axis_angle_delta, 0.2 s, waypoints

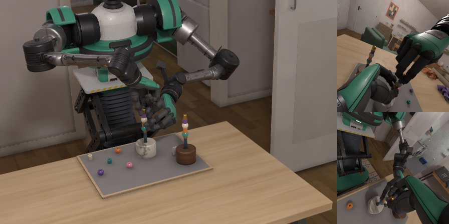R 536 -79 167, 0 1 -100, -49 87 1, 8, tips 15 34 125, 24 57 126, 6 57 126, -10 41 66, -21 39 60. L 536 -72 114, 15 -89 -42, -99 -17 1, 9, tips 15 -33 124, 24 -56 126, 6 -58 124, -10 -43 56, -22 -42 51. Base. Camera 2057 -626 884, -84 35 -41, 40 91 -4

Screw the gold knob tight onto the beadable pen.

right position: 0.0 0.0 0.0; rotation: 0.00 0.00 -1.00 8.0; gripper: 0.0; thumb: 0.0 0.4 0.0; index: 0.0 -0.2 -0.1; middle: 0.0 -0.1 -0.1; little: 0.0 0.0 0.0
left position: 0.0 0.0 0.0; gripper: 0.0; thumb: 0.0 -0.8 -0.3; index: -0.1 0.4 -0.1; middle: 0.0 0.6 -0.3; ring: -0.1 0.0 0.0; little: 0.1 0.1 0.0
base: 0.0 0.0 0.0
